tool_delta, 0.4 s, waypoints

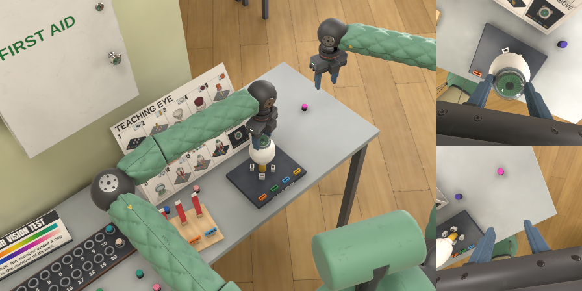R 268 1176 1186, 0 100 0, 93 0 38, 51. L 43 1232 997, 0 100 1, 61 0 79, 55. Base. Camera 1418, -6 78 62, 100 8 0

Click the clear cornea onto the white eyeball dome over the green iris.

R501500501500500500500 L500500522500500500490 B500500500
